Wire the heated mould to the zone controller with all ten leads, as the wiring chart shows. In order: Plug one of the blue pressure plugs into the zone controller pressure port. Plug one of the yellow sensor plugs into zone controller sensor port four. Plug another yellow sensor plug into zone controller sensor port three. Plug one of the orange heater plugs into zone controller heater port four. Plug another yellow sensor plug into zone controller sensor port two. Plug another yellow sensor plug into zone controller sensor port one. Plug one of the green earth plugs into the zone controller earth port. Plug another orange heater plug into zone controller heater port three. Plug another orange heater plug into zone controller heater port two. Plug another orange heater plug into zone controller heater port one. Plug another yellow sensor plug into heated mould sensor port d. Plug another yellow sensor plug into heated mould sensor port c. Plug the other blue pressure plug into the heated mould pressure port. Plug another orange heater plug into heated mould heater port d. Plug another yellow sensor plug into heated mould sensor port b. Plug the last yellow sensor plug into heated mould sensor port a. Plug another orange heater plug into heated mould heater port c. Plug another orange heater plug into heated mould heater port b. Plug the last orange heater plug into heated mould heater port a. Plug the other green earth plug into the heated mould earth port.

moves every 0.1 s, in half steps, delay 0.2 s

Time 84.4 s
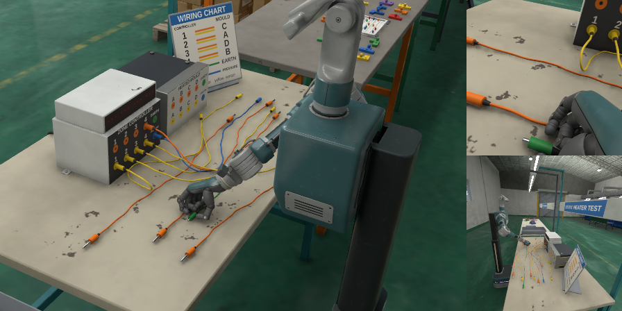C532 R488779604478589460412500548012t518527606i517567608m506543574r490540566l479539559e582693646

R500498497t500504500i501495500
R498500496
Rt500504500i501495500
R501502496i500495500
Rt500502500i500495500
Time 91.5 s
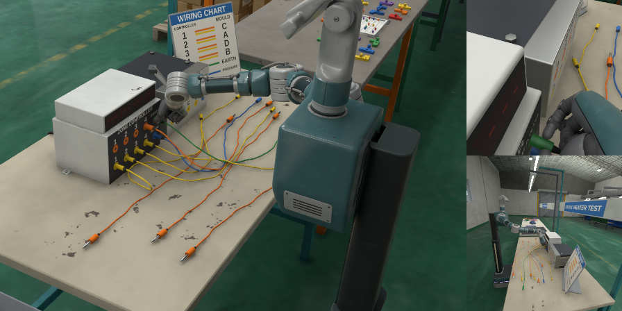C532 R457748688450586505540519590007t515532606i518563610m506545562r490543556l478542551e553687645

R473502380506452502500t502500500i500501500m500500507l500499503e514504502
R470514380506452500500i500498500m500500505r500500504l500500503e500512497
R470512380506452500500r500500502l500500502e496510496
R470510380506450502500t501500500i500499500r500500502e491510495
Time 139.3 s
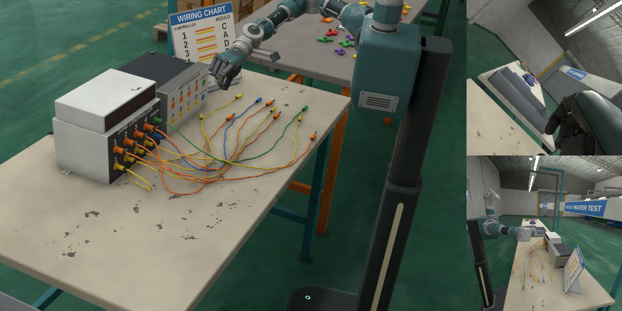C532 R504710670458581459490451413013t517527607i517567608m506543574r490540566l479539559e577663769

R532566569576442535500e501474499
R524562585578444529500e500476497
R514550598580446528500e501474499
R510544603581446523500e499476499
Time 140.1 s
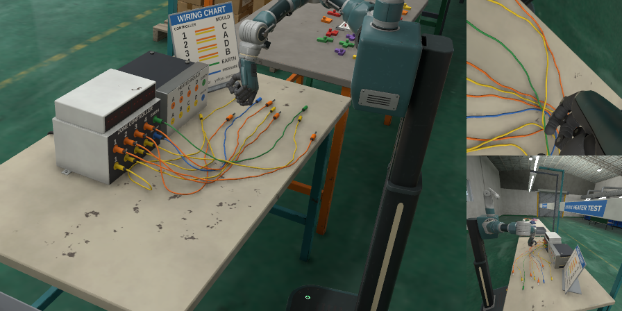C532 R513732709436576511563560451013t517527607i517567608m506543574r490540566l479539559e578654769

R521498561575432491500e476482484
R525494544567432485500e473486479
R527492532560436478500e475488480
R528490525555442474500e475490480
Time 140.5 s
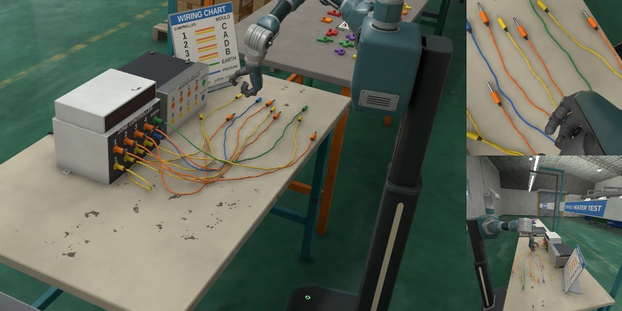C532 R517732724432571517573564523013t517527607i517567608m506543574r490540566l479539559e573650766

R526488515549448474500e473492479
R525488508542454473500e476494482
R523490507537460477500e482494487
R520490504531466480500e484496485
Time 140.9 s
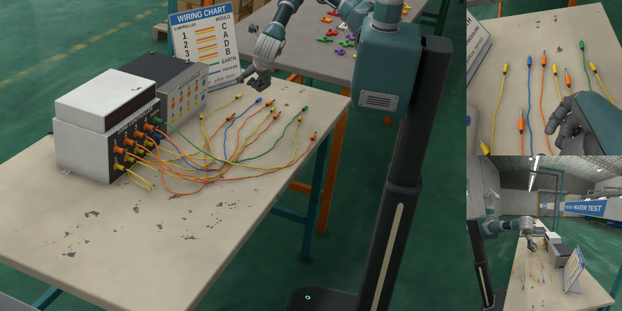C532 R522730729439577519563533570013t517527607i517567608m506543574r490540566l479539559e568648762

R519490503527474481500e485496487
R514490502523478483500e490498491
R510492501518482486500e494500495
R508494499514488491500
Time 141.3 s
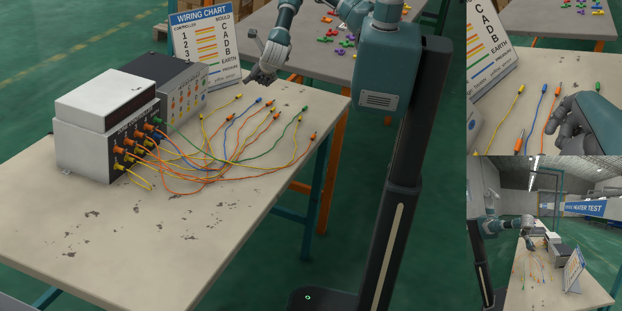C532 R526729731446581523549509587013t517527607i517567608m506543574r490540566l479539559e565647759

R507496498508494494500
R503498497504498498500
hold
R501500499500500500500
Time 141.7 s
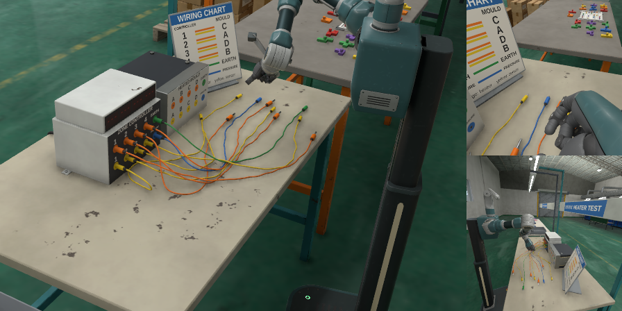C532 R527728731448582525544500590013t517527607i517567608m506543574r490540566l479539559e564647758

hold
hold
R489502504t501505500i501495500
R472510510
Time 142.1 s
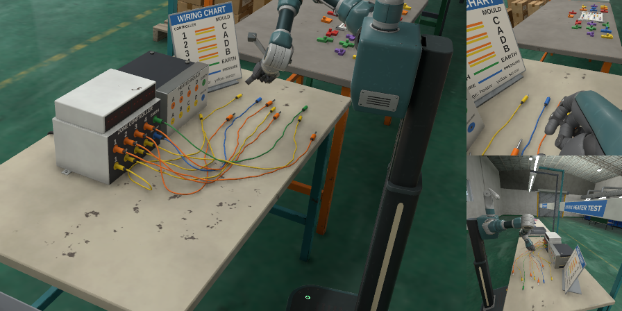C532 R527728731448582525544500590013t517527607i517567608m506543574r490540566l479539559e564647758

R446532524i500495500
R424554534t500502500i500495500
R416568538i500495500
R418576535t500501500i501495500e481566494
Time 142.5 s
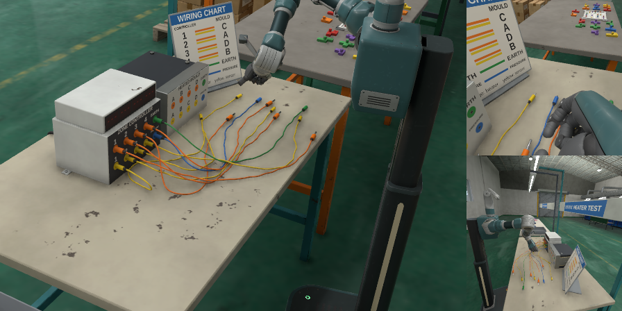C532 R516735736449582525544500590005t518532607i518562608m506543574r490540566l479539559e562650757

R431586530t500502500
R446596524t500503500
R454592518t500504500
R461578516t500503498i500495498r500500499e492572488
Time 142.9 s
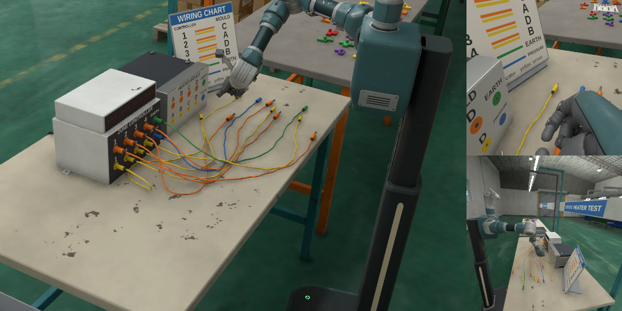C532 R500753744449582525544500590001t518534607i519557608m506543574r490540566l479539559e557664754

R470552513t500500499i499500500r499500500
R482530508t500501498i500497498r499500500
R490512502t500500501i500502501r500500501
hold
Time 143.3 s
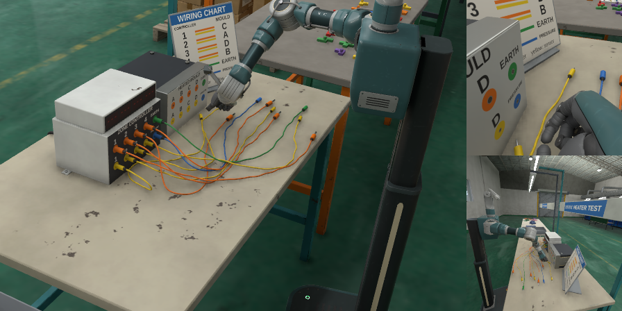C532 R493765747448582525544500590000t518537605i519555607m506543574r490540566l478539559e555675751

hold
R503498497
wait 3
R501498496
hold
hold
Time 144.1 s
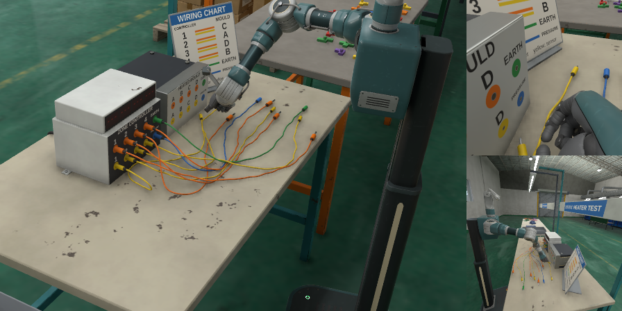C532 R493766747448582525544500590000t518537606i519557608m506544574r490540566l478539560e555675750

hold
R493502499
R483504498
R479506497
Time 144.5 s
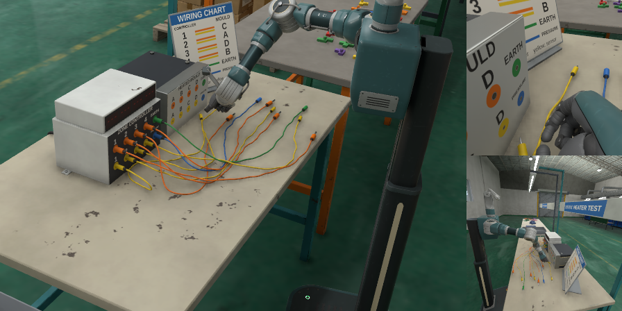C532 R492766747448582525544500590000t518537606i519557608m506544574r490540566l478539560e555676750

R477506499
R476506500
R476506500
R476506497
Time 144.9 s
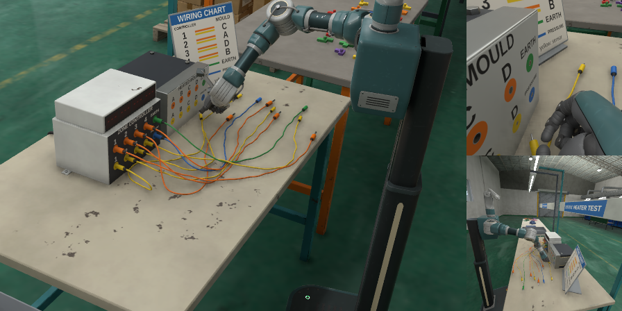C532 R487768747448582525544500590000t518537606i519557608m506544574r490540566l478539560e553678747

R477506499
R480510498
R483512498
R490518499
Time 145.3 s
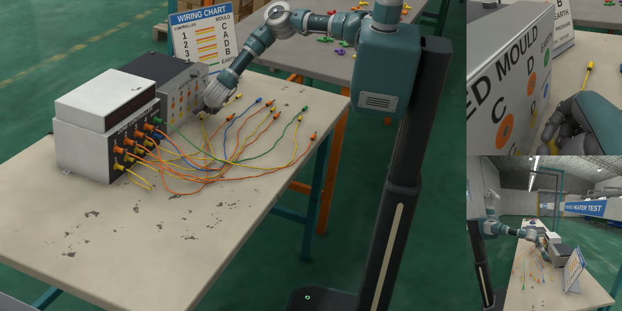C532 R482770748448582525544500590000t518537606i519557608m506544574r490540566l478539560e550680744

R497522500
R503522503
R506520508
R511518512
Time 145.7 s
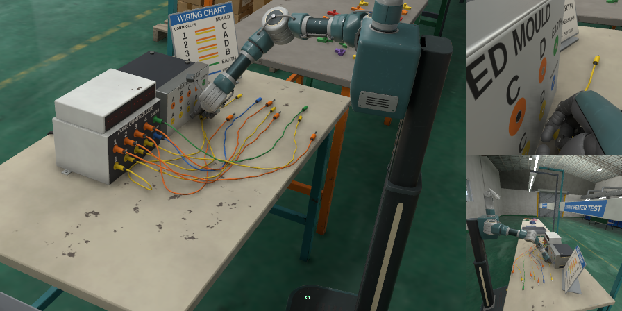C532 R480774748448582525544500590000t518537606i519557608m506544574r490540566l478539560e550684741

R512514516
R511512515501500499500
R509512511i499501500m500500502
R510508501
